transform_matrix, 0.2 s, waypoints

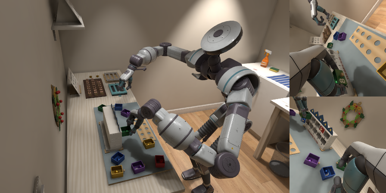R 659 -330 152, 12 7 -99, 85 50 14, 18, tips 24 32 133, 25 85 135, 9 55 92. L 731 114 136, 44 0 -90, -1 100 0, 27, tips 22 -26 153, 23 -89 155, 8 -56 78. Base. Camera 972 1013 909, -29 -81 -51, -95 31 5
right matrix: -0.508 0.852 0.123 0.659 0.861 0.503 0.072 -0.330 -0.001 0.142 -0.990 0.152; gripper: 0.018; thumb: 0.024 0.032 0.133; index: 0.025 0.085 0.135; middle: 0.009 0.055 0.092
left matrix: -0.900 -0.014 0.435 0.731 -0.015 1.000 0.002 0.114 -0.435 -0.004 -0.900 0.136; gripper: 0.027; thumb: 0.022 -0.026 0.153; index: 0.023 -0.089 0.155; middle: 0.008 -0.056 0.078
base: 0.000 0.000 0.000

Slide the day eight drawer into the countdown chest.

right index: 0.026 0.085 0.135; middle: 0.009 0.055 0.093
left matrix: -0.900 -0.015 0.437 0.737 -0.015 1.000 0.003 0.114 -0.437 -0.004 -0.900 0.136; gripper: 0.012; thumb: 0.024 -0.044 0.150; index: 0.025 -0.072 0.150
